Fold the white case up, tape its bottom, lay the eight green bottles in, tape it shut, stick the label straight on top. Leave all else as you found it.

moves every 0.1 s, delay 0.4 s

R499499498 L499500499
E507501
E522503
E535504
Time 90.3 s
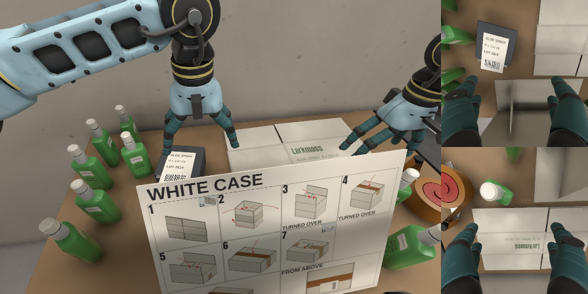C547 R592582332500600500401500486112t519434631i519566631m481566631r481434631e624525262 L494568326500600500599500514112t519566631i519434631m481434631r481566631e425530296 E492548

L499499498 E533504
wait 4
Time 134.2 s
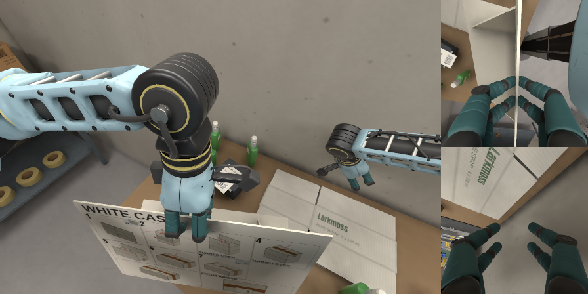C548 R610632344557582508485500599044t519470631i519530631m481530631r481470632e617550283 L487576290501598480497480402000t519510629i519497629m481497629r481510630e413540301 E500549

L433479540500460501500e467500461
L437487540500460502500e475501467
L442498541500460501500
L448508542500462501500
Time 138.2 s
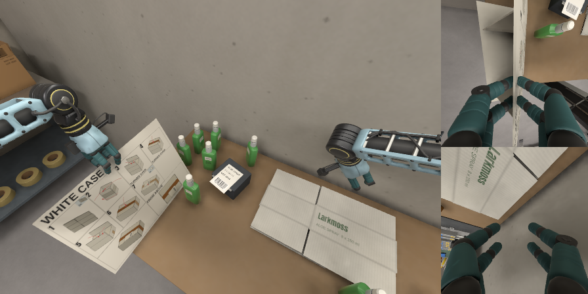C548 R610631344557582508485500599044t519470631i519530631m481530631r481470632e617550283 L421617344519598490585479453000t519510629i519497629m481496629r481509629e386556276 E500549

hold
Lt500485492
L501501498
hold
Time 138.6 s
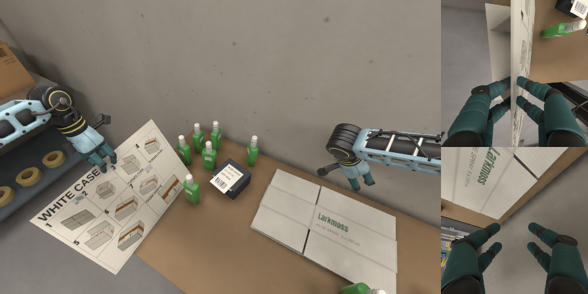C548 R610631344557582508485500599044t519470631i519530631m481530631r481470632e617550283 L417619345519598490586479453000t519509629i519496630m481496629r481509629e387557277 E500549

L500499499500500500500
hold
hold
hold
Lt500487494i500524484m500524484r500476486
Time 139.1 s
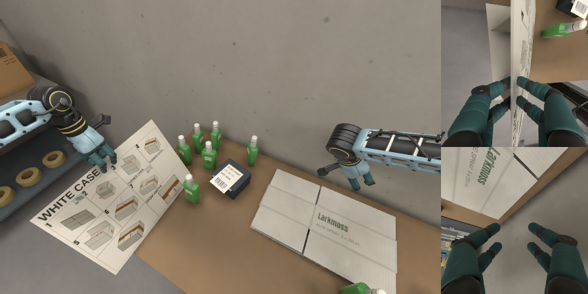C548 R610631344557582508485500599044t519470631i519530631m481530631r481470632e617550283 L417620345519598490586479453000t519509629i519496630m481496629r481509629e387557277 E500549

Lt500494498i500511495m500511495r500489495
Lt500501500i500499500m500499500r500501500
Lt500503500i500497500m500497500r500503500
Lt500504500i500496499m500496499r500504500
Lt500516501i500480500m500481500r500515501
Lt500513501i500477499m500478500r500513501
Lt500508501i500478499m500479499r500510501
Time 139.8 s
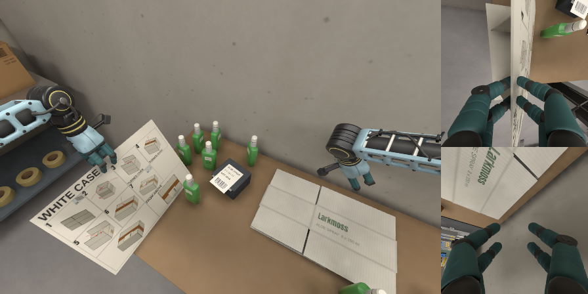C548 R610631344557582508485500599044t519470631i519530631m481530631r481470632e617550283 L417619345519598490586479453000t519511629i519494631m481494630r481510629e387557277 E500549

Lt500502501i500492500m500492500
Lt500501501i500500501m500500501r500502501
Li500504501
Lr500501500
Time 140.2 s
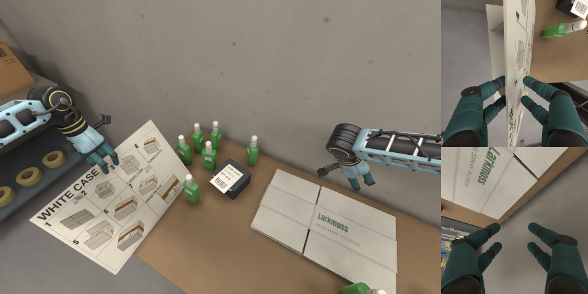C548 R610631344557582508485500599044t519470631i519530631m481530631r481470632e617550283 L417619345519598490586479453033t519524630i519476630m481476630r481523630e387557277 E500549

Lm500502500
hold
hold
hold
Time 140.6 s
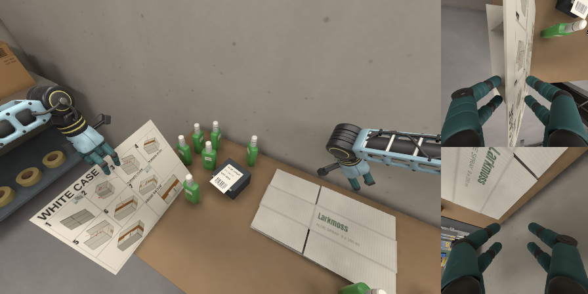C548 R610631344557582508485500599044t519470631i519530631m481530631r481470632e617550283 L417619345519598490586479453038t519526631i519472631m481472631r481525631e387557277 E500549

Rt500498500i500503500m500502500r500498499 L499491499
L497481500
Ri500502500r500498500 L494466502
Rr500499500 L493454503
L494446502
L497445500
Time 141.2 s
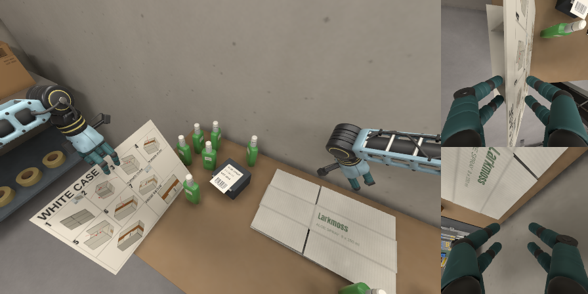C548 R610631344557582508485500599047t519469631i519531631m481531631r481469631e617550283 L417617346519598490586479453036t519526631i519474631m481474631r481526631e387556277 E500549

L499461499500500501500
hold
hold
hold
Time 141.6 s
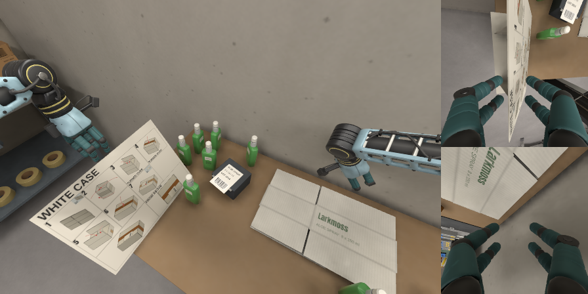C548 R610631344557582508485500599048t519468631i519532631m481531631r481468631e617550283 L415603347519598490586479453036t519526631i519474631m481474631r481526631e387553277 E500549

hold
B498499497
L501499498 B492495487
B483489472
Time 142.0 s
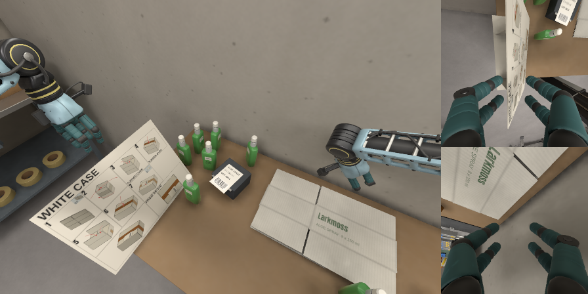C548 R610631344557582508485500599048t519468631i519532631m481531631r481468631e617550283 L415595347518598490586480453036t519526631i519474631m481474631r481526631e387551278 E500549

B473483456
B464478443
B458474433
B453472427
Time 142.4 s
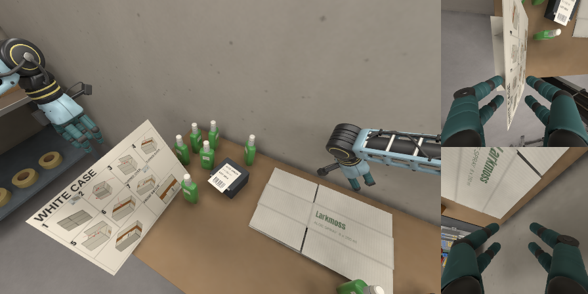C548 R611631343557582508485500599048t519468631i519532631m481531631r481468631e619549281 L415596346518598490586479453036t519526631i519474631m481474631r481526631e389550276 E500549

B451472423
B451472423
B454473426
B458475433
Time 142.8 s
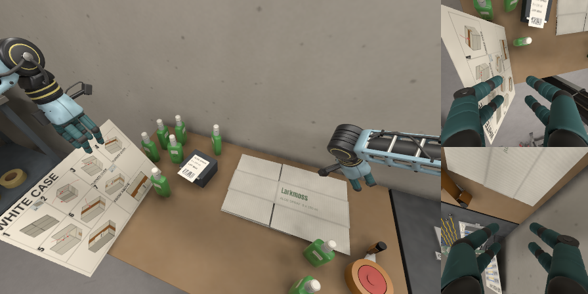C548 R610632343557582508485500599048t519468631i519532631m481531631r481468631e617550282 L415595346518598490586480453036t519526631i519474631m481474631r481526631e386550277 E500549

B464479443
B472483455
B481488469
B491494485
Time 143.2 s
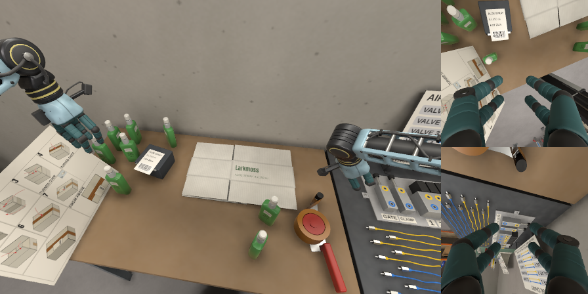C548 R610631344557582509485500599048t519468631i519532631m481531631r481468631e614550288 L415595347518598490586480453036t519526631i519474631m481474631r481526631e383551277 E500549

hold
hold
hold
hold
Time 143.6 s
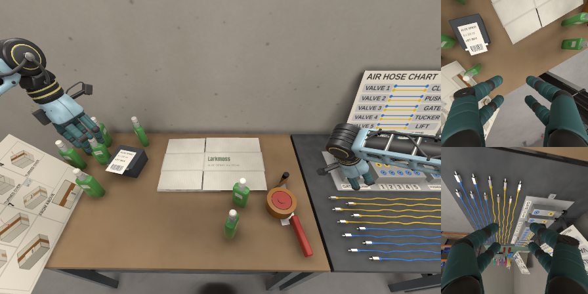C548 R610632345556582509485500599048t519468631i519532631m481531631r481468631e615550286 L414595348517598490586480453036t519526631i519474631m481474631r481526631e385551279 E500549

hold
hold
hold
hold
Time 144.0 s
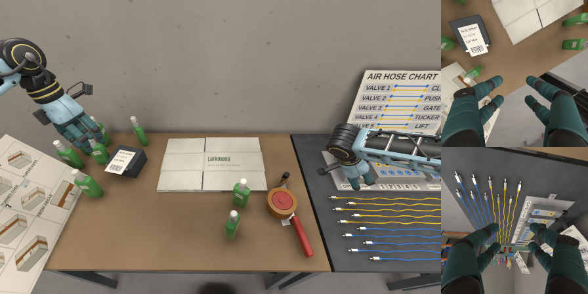C548 R611631343557582508485500599048t519468631i519532631m481531631r481468631e618550282 L415596347518598490586479453036t519526631i519474631m481474631r481526631e388550277 E500549

hold
hold
hold
hold
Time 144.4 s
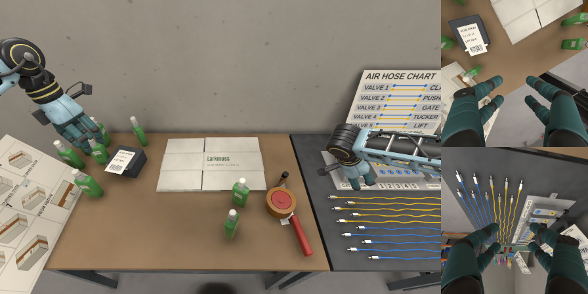C548 R610631344557582508485500599048t519468631i519532631m481531631r481468631e617550283 L415595347518598490586480453036t519526631i519474631m481474631r481526631e387551278 E500549

R489508491509511507500
R477516483517523514500
R467523477523533520500
R465524474523536522500
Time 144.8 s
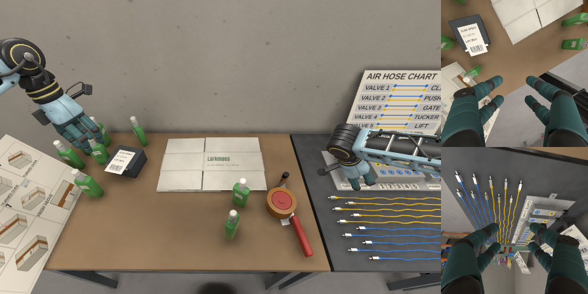C548 R610631344557582508485500599048t519468631i519532631m481531631r481468631e617550283 L415595347518598490586480453036t519526631i519474631m481474631r481526631e387551278 E500549

R464525473521537524500
R463526472519538524500
R462527472517539525500e507511486
R462527473514540525500e505510489
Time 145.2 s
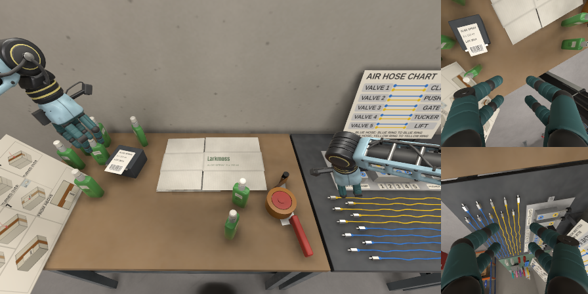C548 R601638338544589512519478596048t519468631i519532631m481531631r481468631e620553279 L415595347518598490586480453036t519526631i519474631m481474631r481526631e387551278 E500549

R463527473512540526500e505510488
R463527473510540526500e504511489
R464526474507540526500
R467524475505538525500
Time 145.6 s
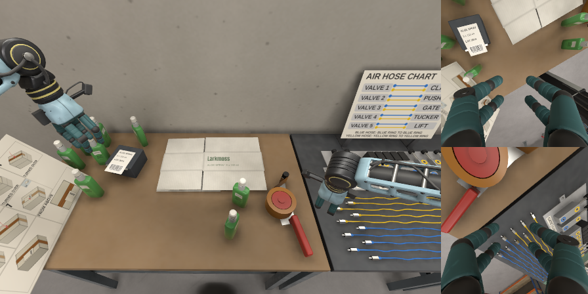C548 R589646330526595516560471575048t519468631i519532631m481532631r481468631e622556275 L415595347518598490586480453036t519526631i519474631m481474631r481526631e387551278 E500549

R477516482503527519500
R488508490
hold
R499500499500501501500
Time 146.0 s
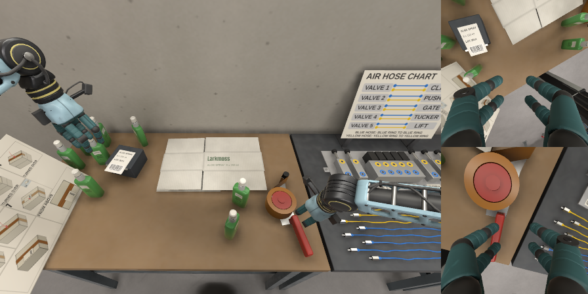C548 R575657320503598519595491529048t519468631i519532631m481532631r481468631e624561270 L415595347518598490586480453036t519526631i519474631m481474631r481526631e387551278 E500549

R500500499
hold
R501502499
R500515499
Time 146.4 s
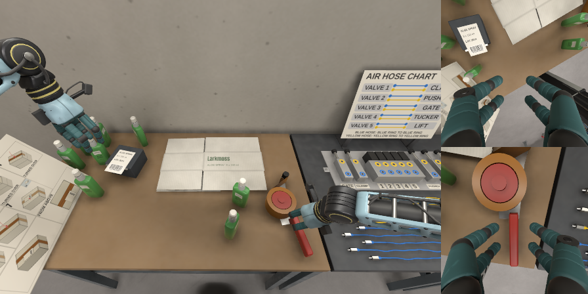C548 R572659318497598521599500517048t519468631i519532631m481532631r481468631e625562269 L415595347518598490586480453036t519526631i519474631m481474631r481526631e387551278 E500549

R500530500
R500537500
R500534500
R500525499
R500517498
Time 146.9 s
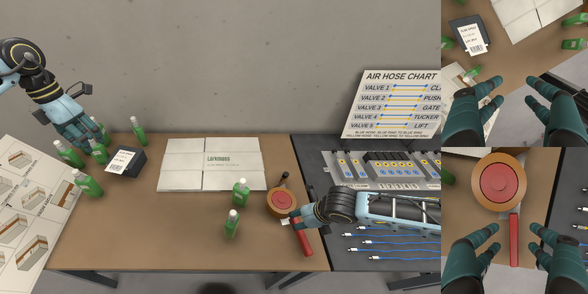C548 R572661319497598521599500517048t519468631i519532631m481532631r481468631e623564271 L415595347518598490586480453036t519526631i519474631m481474631r481526631e387551278 E500549

R500509498
hold
hold
hold
